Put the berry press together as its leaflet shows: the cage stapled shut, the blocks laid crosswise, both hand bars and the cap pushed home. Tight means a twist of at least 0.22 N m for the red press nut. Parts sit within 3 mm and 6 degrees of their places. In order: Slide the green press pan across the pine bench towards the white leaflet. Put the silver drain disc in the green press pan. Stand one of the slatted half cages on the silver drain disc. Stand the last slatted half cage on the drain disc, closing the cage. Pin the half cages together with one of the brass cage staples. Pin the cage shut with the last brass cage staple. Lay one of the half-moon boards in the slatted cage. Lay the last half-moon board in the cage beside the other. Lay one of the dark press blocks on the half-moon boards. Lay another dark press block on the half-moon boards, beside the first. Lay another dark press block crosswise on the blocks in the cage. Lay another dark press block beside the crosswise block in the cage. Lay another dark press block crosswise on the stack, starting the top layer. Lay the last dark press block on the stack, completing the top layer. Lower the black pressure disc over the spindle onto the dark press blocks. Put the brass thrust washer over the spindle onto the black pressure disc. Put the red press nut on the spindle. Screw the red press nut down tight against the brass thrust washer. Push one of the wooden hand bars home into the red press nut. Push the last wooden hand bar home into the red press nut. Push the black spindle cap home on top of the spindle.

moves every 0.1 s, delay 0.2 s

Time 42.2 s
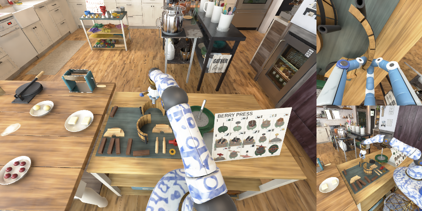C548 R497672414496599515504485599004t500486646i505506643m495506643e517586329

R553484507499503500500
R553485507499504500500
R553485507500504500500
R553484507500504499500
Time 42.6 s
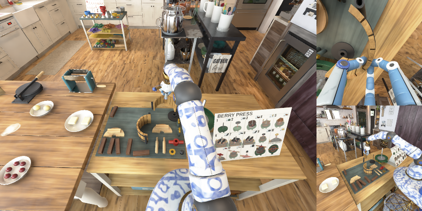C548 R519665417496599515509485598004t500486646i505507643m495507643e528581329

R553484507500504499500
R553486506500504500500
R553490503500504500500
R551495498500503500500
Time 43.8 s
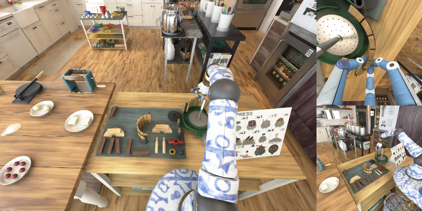C548 R575665410497599516519485597004t500486646i505507643m495507643e555576326

hold
hold
R500499500
hold
hold
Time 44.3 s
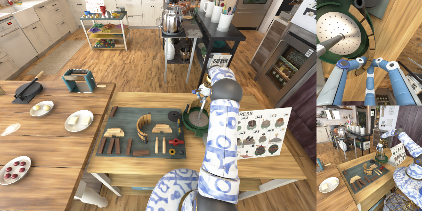C548 R577666409498599516519485597004t500486646i505507643m495507643e556576326

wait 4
R499500496496500500500
R499502493491500501500
R499503493490500502500
R499503493491500502500
R499501495494500501500
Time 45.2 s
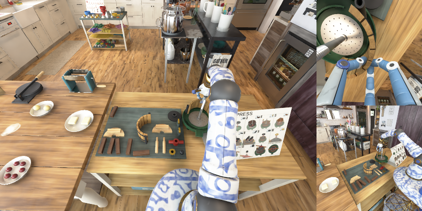C548 R577667407497600509519491598004t500486646i505507643m495507643e556579327

hold
hold
hold
hold
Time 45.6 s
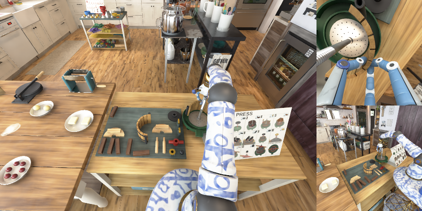C548 R576668405495600501519500598004t500486646i505507643m495507643e557583329

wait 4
R500501499499500500500
R500502499498500500500
R500503500
R501503500
R500504499
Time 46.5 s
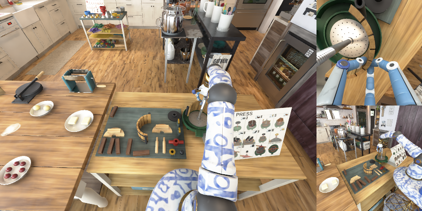C548 R576668405495600500519501598004t500486646i505507643m495507643e557584330

R500504499
R500502500
hold
hold
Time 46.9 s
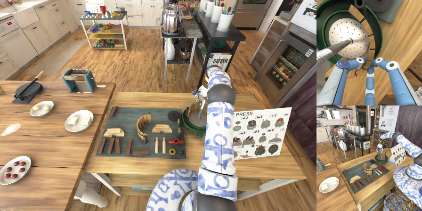C548 R577671405495600499519502598004t500486646i505507643m495507643e557585330

R500500499t500523486i480485483m520486483
Rt500508496i492495495m507495495
R500499500t500499500i501500500m499500500
Rt500499500i501501500m499501500
Rt500499500i501501500m499501500
Rt500499500i501501500m499501500
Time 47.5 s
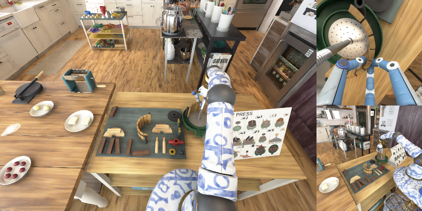C548 R577671405495600499519502598007t500484647i506507643m494507643e557586330

Rt500495499i506502500m495502500
Rt500492500i510503502m491503502
Rt500495500i510503503m490503503
Ri508502502m492502502
Ri505501501m495501501
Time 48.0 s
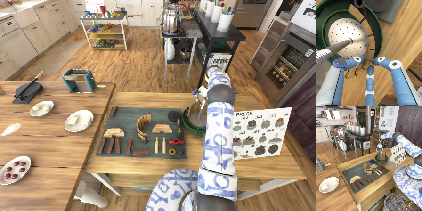C548 R577671405495600499519502598019t500478646i512510644m489510644e557586330

Rm497501501
hold
hold
Rm499500500
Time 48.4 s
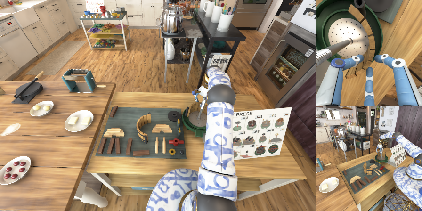C548 R577671405495600499519502598031t500476647i520512646m480512647e557586330

hold
R500498500
R500493500
R500486500
R500471500
R499457499
R493449497500503500500
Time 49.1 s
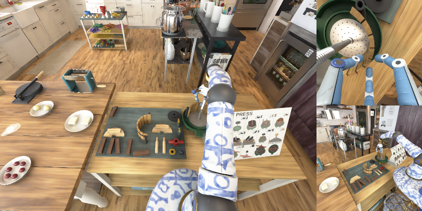C548 R577668405495600499519502598031t500476647i520512646m479512646e557584330

R484451493499507500500
R466474487499513500500
R449499481499520500500
R442509478499523499500
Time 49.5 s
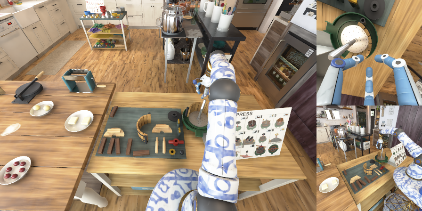C548 R573647403496600500524501597031t500476647i520512646m479512646e554575326

R442511478499523499500
R442512478498524500500
R442512479498524500500
R443512479499523500500
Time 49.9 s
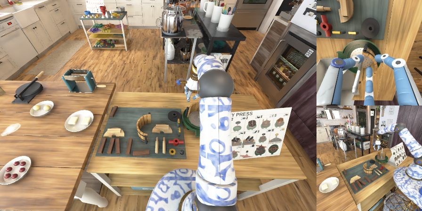C548 R549649395497600500554501584031t500476647i520512646m479512646e540562318

R442512478499523500500
R442511478499524499500
R442512478499524499500
R442512478500523500500
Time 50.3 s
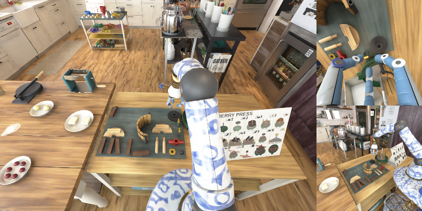C548 R524655385498600500581502559031t500476647i520512646m479512646e525558312

R442512479500523500500e465503487
R443512479500523500500
R444512479500523500500
R454510483500519500500
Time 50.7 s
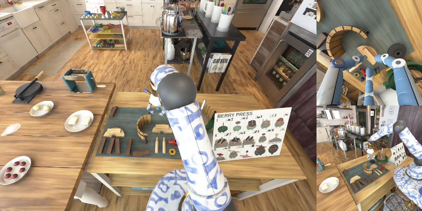C548 R498660376499600500596501526031t500476647i520512646m479512646e510558306

R465507487500514500500
R476505491500510500500
R485503494500506500500
R491502497500503500500
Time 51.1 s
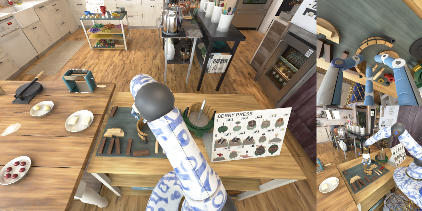C548 R477665369500600500600500498031t500476647i520512646m479512646e499561301

R496501499500502500500
R498500499
hold
hold
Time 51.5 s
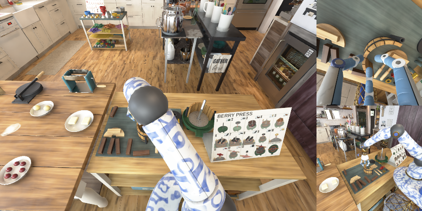C548 R472666367500600500600500491031t500476647i520512646m479512646e496563300

hold
R500506500499500501500
R500513500
R499521500
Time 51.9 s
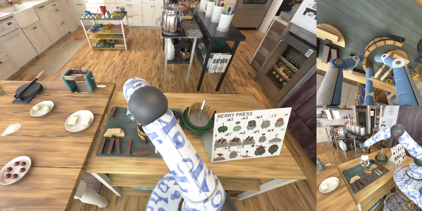C548 R472666367500600500600500491031t500476647i520512646m479512646e496562300

R499525499
R500521499
R500515500
R500508500
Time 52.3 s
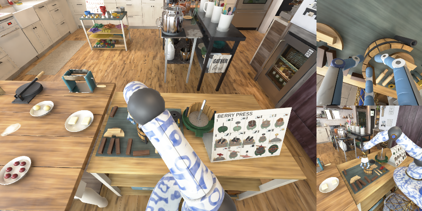C548 R472676366500600499600500491031t500476647i520512646m479512646e494566303

hold
hold
hold
hold
Rt500503500i498499500m502499500
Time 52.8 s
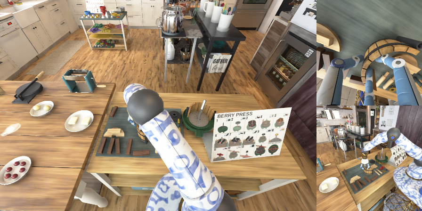C548 R472679366500600500600500491031t500476647i520512646m479512646e493568304

Rt500505500i496498500m504498500
R500499500499500500500t500505500
Rt500505500i496498500m504498500
Rt500501500i496498500m504497500
Ri496498500m504497500
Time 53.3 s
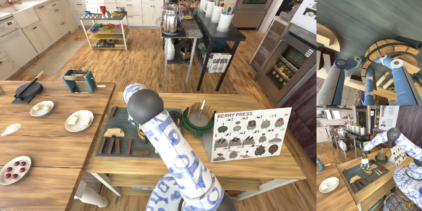C548 R472679366500600499600500491023t500481647i517510646m483510647e493568304

Ri496497500m504497500
Ri496497500m505497500
Ri496497500m505497500
Ri496498500m505497500
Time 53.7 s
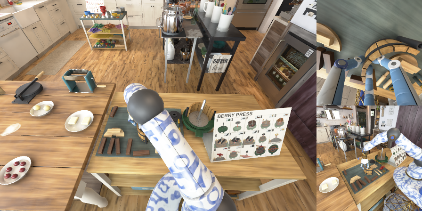C548 R472679366500600499600500491016t500481647i513507647m487508647e493568305

Ri496497500m505497500
Ri495497500m505497500
Ri495497499m501499499
Rt500507497i493495495m508495495
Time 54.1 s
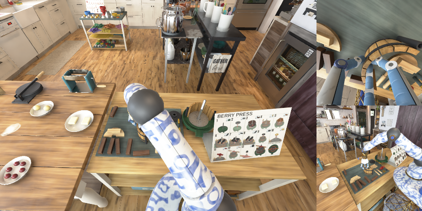C548 R472679366500600499600500491010t500481647i509505647m492505648e493568305

Rt500518491i480488485m521487484
Rt500528484i470482472m532481471
R500498500t500530481i468480467m534480466
R500490500
R500479500t500528482i468481468m533480467
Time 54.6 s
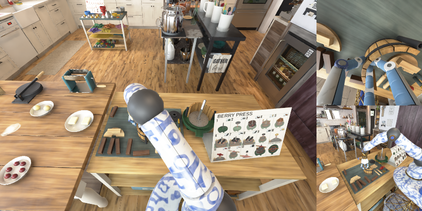C548 R472679366500600499600500491003t500483646i505504646m495504646e493569305

R501464500
R501451500
R501444501
R500443501
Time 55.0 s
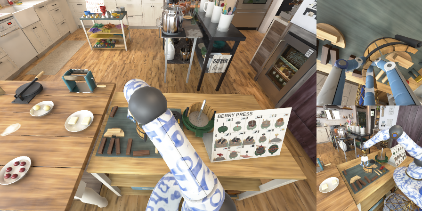C548 R472667366499600499600501491003t500484645i505504646m495504646e495564302

R500443501
R502446500500499500500
R514457500500494500500
R529473501500488499500
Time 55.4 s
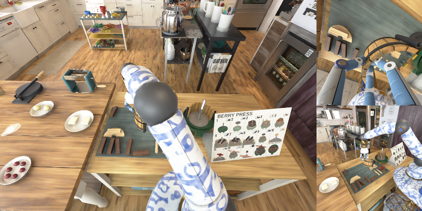C548 R472642367499600499600501491003t500484645i505504646m495504646e500556296

R542494501500483499500t500527483
R549511500500479499500
R552518500500477500500
R553519500500477500500
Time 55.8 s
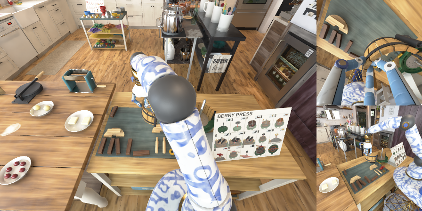C548 R486635367499600499599501512003t500484645i505504646m495504646e508550293

R552519500500478499500
R551518500500478499500
R552518501500477499500m533479466
R553518500501477499500
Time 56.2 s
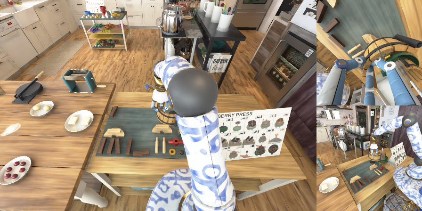C548 R509644367499600499589501545003t500484645i505504646m495504646e518547294

R553519500501478500500
R552518500500478500500
R552518501500477499500
R552518500501477499500
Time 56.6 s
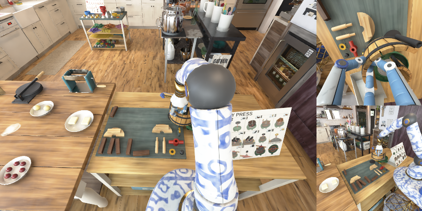C548 R532653367499600499569501573003t500484645i505504646m495504646e527546298

R552519500501477499500t500527484
R550518500500478499500
R542514500500482500500
R532510500501486500500
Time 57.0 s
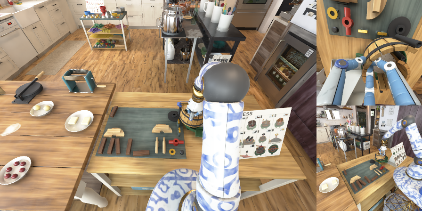C548 R555662367500600499539501592003t500484645i505504646m495504646e538549303

R522507500501491499500m533479465
R513504500500494499500m533479467
R507502500t500528482
R504500500500498500500
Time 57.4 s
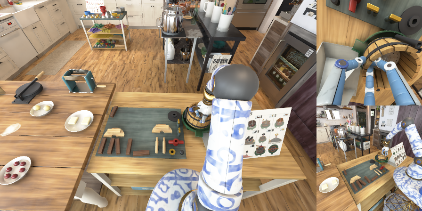C548 R568666367500600500521500598003t500484645i505504646m495504646e546552307

R502499500501499500500
hold
hold
hold
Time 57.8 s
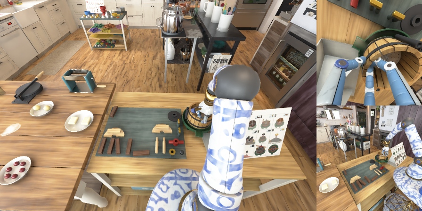C548 R570667367500600500518500598003t500484645i505504646m495504646e547553308

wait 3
Rt500527483
hold
R501502502505500498500
R502506504509500497500
R501506502507500497500
R500504501
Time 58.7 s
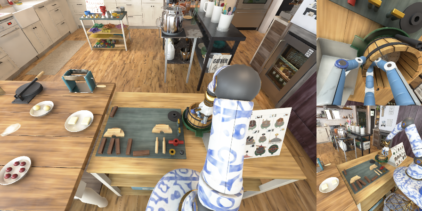C548 R570668368502600504519495598003t500484645i505504646m495504646e547552307

R500504500
R500506500
hold
hold
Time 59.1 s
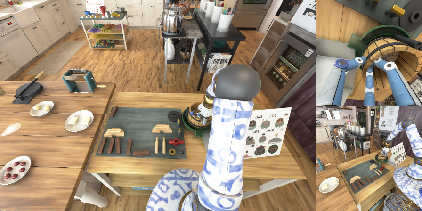C548 R570669368504600509519491598003t500485645i505505646m495505646e547552307

R500499500500499501500
R500494500
R500494501
R500496500m533479466
hold
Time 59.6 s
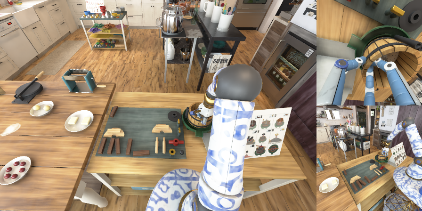C548 R570669368503600508518491598003t500485645i505505646m495505646e547552306

hold
hold
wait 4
R500498500501499500500
R499498500503498499500
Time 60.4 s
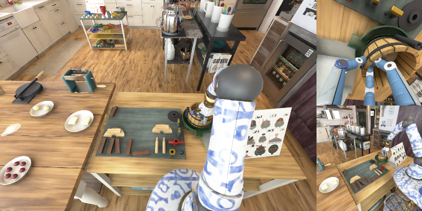C548 R570668368503600509518491598003t500485645i505505646m495505646e547551306

hold
hold
hold
hold
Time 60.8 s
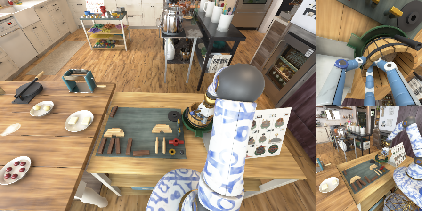C548 R570668368504599511516488598003t500485645i505505646m495505646e547551305

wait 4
R501501500
R501503499501499500500
R500503499
R500503500
R500504500
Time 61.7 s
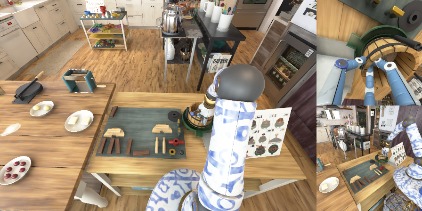C548 R570669368504599512515488598003t500485645i505505646m495505646e547551305

R500505500
hold
Rm533479467
hold
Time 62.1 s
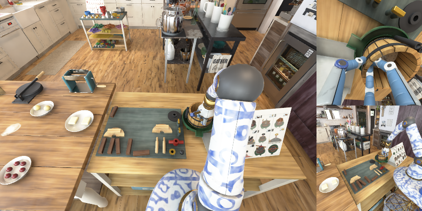C548 R570670368504599512515488598003t500485645i505505646m495505646e548551306

hold
R501498502
R501492502
R500493501
hold
